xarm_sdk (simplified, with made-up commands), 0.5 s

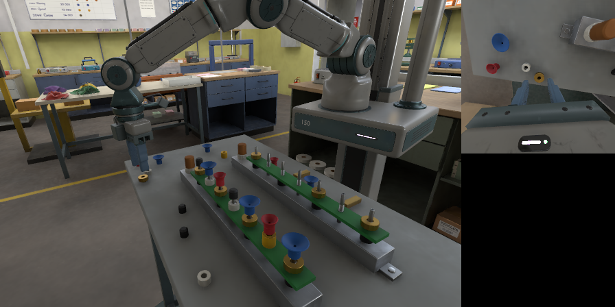R 696 -200 51, 0 0 -100, -7 100 0, 38. Base. Camera 887 412 326, -58 -72 -40, -77 64 -4
arm.set_servo_cartesian([696.2, -200.5, 51.4, 180.0, -0.2, -175.9])
arm.set_gripper_position(296)
base.move(0.0, 0.0, 0.0)

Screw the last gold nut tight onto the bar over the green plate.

arm.set_servo_cartesian([696.9, -197.9, 35.1, 180.0, -0.2, -176.0])
base.move(0.1, 0.0, 0.0)
